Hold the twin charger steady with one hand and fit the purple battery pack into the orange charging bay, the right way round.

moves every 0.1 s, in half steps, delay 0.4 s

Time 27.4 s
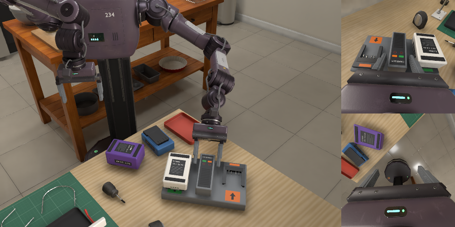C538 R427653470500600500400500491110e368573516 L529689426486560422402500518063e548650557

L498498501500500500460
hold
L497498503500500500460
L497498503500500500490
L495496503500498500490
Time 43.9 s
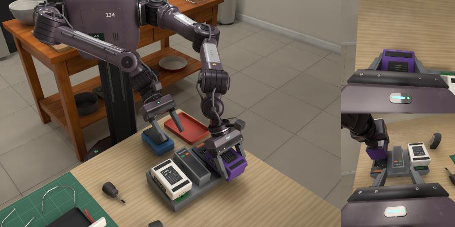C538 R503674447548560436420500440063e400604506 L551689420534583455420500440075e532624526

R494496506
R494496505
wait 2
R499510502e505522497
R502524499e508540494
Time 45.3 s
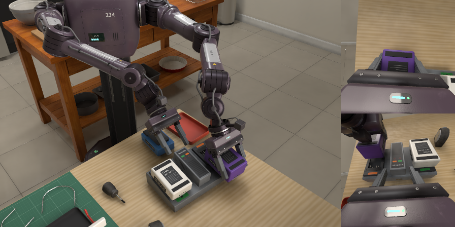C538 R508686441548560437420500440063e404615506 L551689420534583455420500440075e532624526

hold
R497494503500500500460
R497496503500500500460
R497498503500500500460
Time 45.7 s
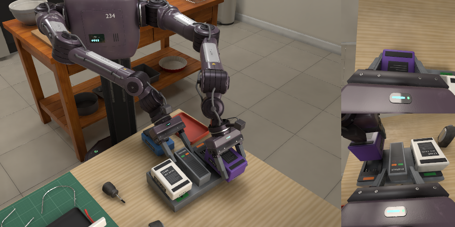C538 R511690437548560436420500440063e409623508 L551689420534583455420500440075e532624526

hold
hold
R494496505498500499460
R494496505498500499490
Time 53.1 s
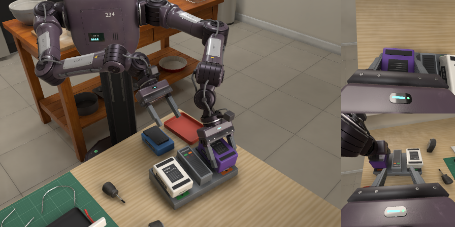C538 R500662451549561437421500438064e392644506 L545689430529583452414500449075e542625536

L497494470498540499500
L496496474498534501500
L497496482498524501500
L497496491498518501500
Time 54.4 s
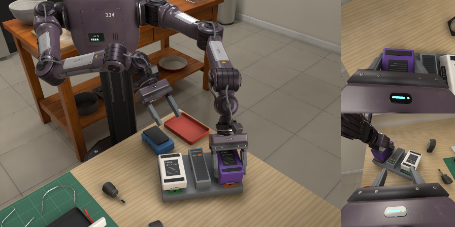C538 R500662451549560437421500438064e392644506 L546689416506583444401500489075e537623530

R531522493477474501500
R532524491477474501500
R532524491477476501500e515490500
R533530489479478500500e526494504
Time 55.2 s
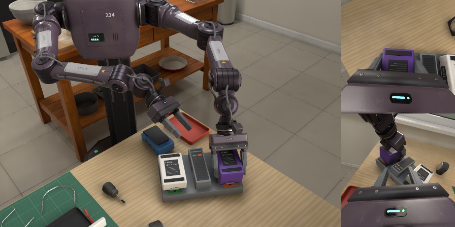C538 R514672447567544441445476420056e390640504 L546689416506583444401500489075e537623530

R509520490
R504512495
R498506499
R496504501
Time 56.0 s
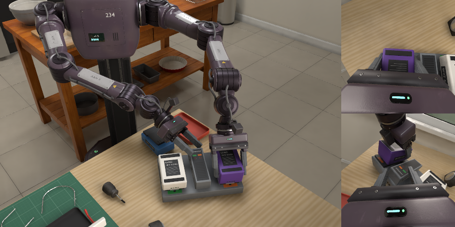C538 R522684439572539443452469418056e401642508 L546689416506583444401500489075e537623530

hold
hold
hold
hold
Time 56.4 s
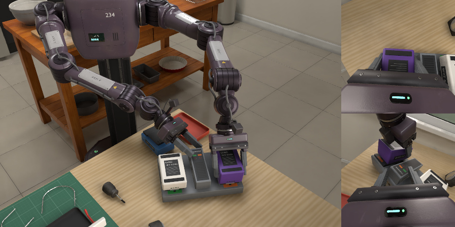C538 R522685439572539443452469418056e402643509 L546689416506583444401500489075e537623530

R497506503505502504500 L496496507500504500500
R497508503508502509500 L496494507500502500500
R497510503507502511500 L495494509
R497512503507504511500 L495494511500500500500
R498512501 L493494515
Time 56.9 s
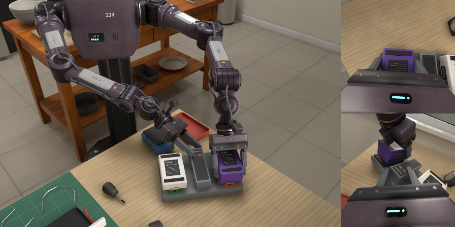C538 R522684439572539443452469418047e402643509 L546689416506583444401501489075e536623530

R496512499 L493494517
R493512496 L492494520502500501500
R492512491 L491494522
R491512487 L489492524502502501500
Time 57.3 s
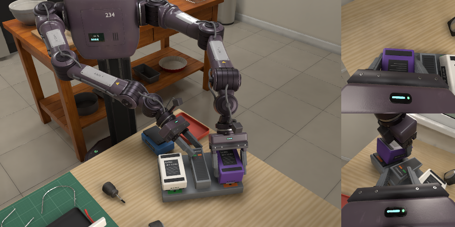C538 R523685439568546443452469418048e405640509 L547689416507582444401501489075e537623531

R490512484501506502500 L487494523
R487512481501508502507 L485494521502506501500
hold
hold
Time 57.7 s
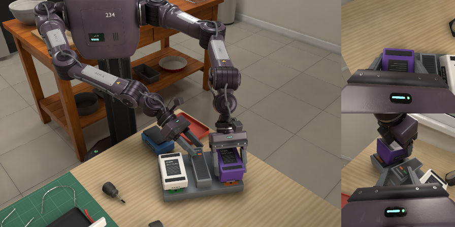C538 R523685440569546444454469417050e405640510 L547688418509582443401501486075e539624532

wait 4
R486512479 L486494519502504501500
hold
R486512477 L487494521504502501500
L487494521504502501500
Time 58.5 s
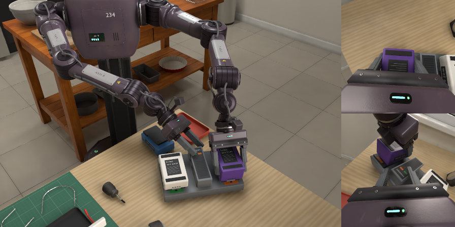C538 R524685440569547445454470416050e406640510 L547688419509582443401501485075e540624533

R485512474 L486494519502502501500
R485512473498512501500 L486492519502500499500
hold
L487492517
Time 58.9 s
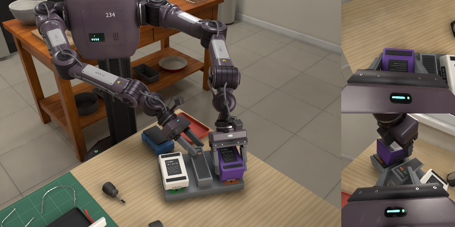C538 R524685440570547446455470416050e406640510 L548688419510582444401501483075e540624533

hold
hold
R484512470 L486494519
R485514468499512502500 L485494521502500499500
R485516466 L483496520504500499500
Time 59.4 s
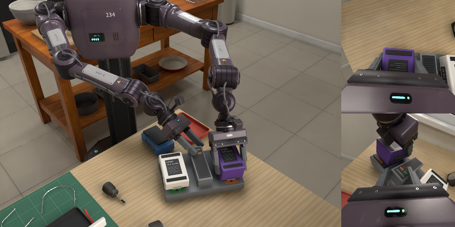C538 R524685441569547446455470416051e406640510 L548688420511582444402501482075e541624534

R486516464498514501500 L483498520504500499500
R484516462 L483498520
L483500522504498499500
R484516462
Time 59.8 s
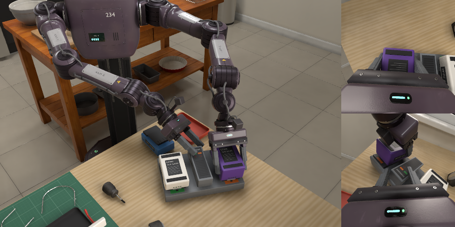C538 R524685441569548446455470416051e406640510 L548688420511582444402500481074e541624534

hold
hold
R487516469498512501500 L485500514
R488514478498508499500 L488500513
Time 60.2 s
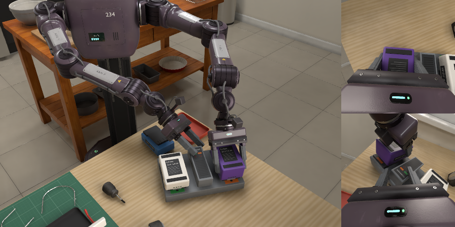C538 R524685441569548446455471416051e407639510 L548688421511582443402500480075e541624535

R490512484498506499500 L491498510502500499500
R490510491500504500500 L492498506502500501500
R492508498500502500500 L495496503
R494508505502502501500 L496496501500500500500
R494508505
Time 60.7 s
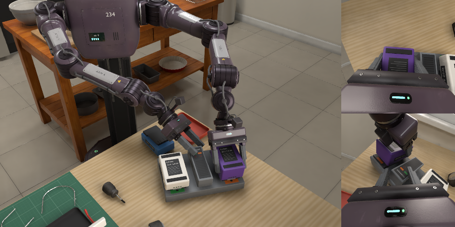C538 R524685441570548446455470416051e407640510 L548688421512582443402500480075e541624535

R494508505501500502500
hold
hold
R494502505502500501515 L496498499498502499515
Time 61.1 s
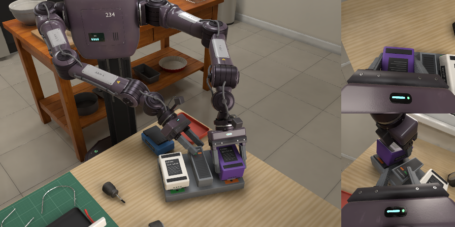C538 R524684441570547446455470416048e406640510 L548688421512582444402500480075e541624535

R494498506501500498500 L496496499
R488496511502500501500e493494496 L495490503
R481490513e484490491 L493478508
R466470523504502501500e462490482 L493460523
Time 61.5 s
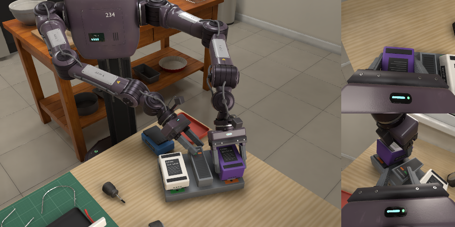C538 R524684441570547446455470416048e406640510 L548688421512582444402500480075e541624535

R456450535 L492446533
R455436537 L492436533
R461430532 L491432531
R465430527 L494430527e506470508
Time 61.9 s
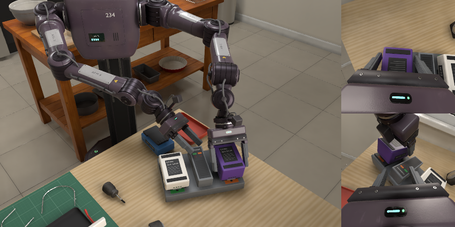C538 R521683443570548446455470416063e402639508 L547685422512582443402500480090e542623536

R470434524e472474489 L495430524e503468505
R478448518 L495432524
R486464512 L492438520
R492486506 L495456515
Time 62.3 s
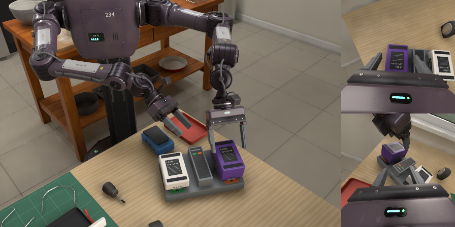C538 R512669450569548446455471416063e389637503 L546671429512581443402501481090e547619542

L497472510
R498498501 L498488506
hold
hold
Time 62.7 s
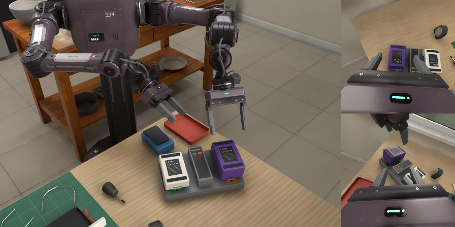C538 R508660453569548446455471416063e383633501 L545657433512581443402500481090e548613544

hold
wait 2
L496498501
hold
hold
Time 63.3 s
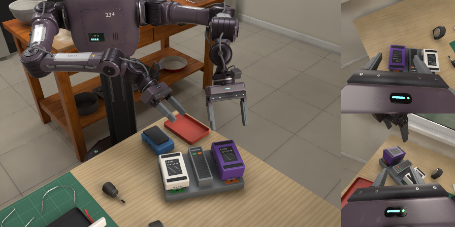C538 R508660453569548446455471416063e383632501 L545655434512582443402500481090e549612545

hold
hold
hold
hold
hold
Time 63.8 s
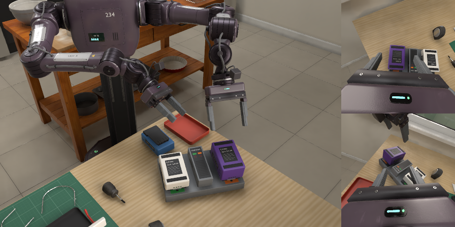C538 R508660453569548446455471416063e383632501 L545655433512582443402500481090e548612544

hold
hold
hold
hold
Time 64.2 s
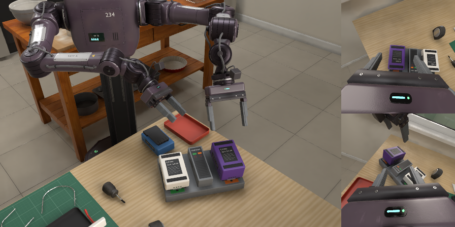C538 R508660453569548446455471416063e383632501 L545655433512582443402500481090e548612544

hold
hold
hold
hold
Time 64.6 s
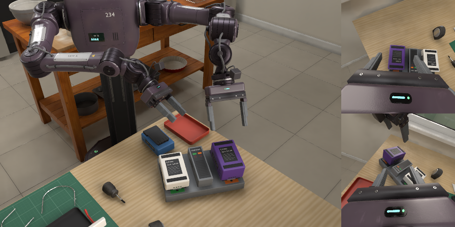C538 R508660453569548446455471416063e383632501 L545655433512582443402500481090e548612544

done
